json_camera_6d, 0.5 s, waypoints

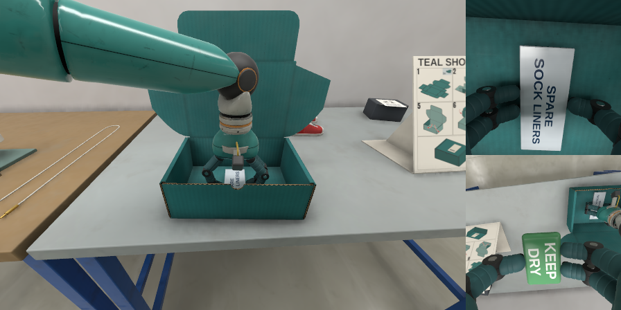R 252 -228 129, 0 72 69, -100 0 0, 34, tips 0 -27 130, 12 25 130, -12 25 130. L 5 76 400, 0 86 52, -100 -1 1, 50, tips 0 34 134, 12 -32 135, -12 -33 134. Base. Head 0 32. Camera 1061, 0 -85 -52
{"right": {"position": [0.252, -0.228, 0.129], "rotation": [-0.003, 0.689, -0.724, -1.000, 0.000, 0.005], "gripper": 0.034, "thumb": [0.000, -0.027, 0.130], "index": [0.012, 0.025, 0.130], "middle": [-0.012, 0.025, 0.130]}, "left": {"position": [0.005, 0.076, 0.400], "rotation": [-0.014, 0.518, -0.855, -1.000, -0.009, 0.011], "gripper": 0.050, "thumb": [0.000, 0.034, 0.134], "index": [0.012, -0.032, 0.135], "middle": [-0.012, -0.033, 0.134]}, "base": [0.000, 0.000, 0.000], "head": [0.000, 0.551]}

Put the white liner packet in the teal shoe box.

{"right": {"position": [0.222, -0.202, 0.153], "rotation": [-0.004, 0.670, -0.742, -1.000, -0.001, 0.004], "gripper": 0.019, "thumb": [0.000, -0.024, 0.129], "index": [0.012, 0.022, 0.130], "middle": [-0.012, 0.023, 0.129]}, "left": {"position": [0.005, 0.045, 0.381], "rotation": [-0.013, 0.517, -0.856, -1.000, -0.011, 0.009], "gripper": 0.055, "thumb": [0.000, 0.035, 0.134], "index": [0.012, -0.037, 0.138], "middle": [-0.012, -0.036, 0.138]}, "base": [0.000, 0.000, 0.000], "head": [0.001, 0.551]}
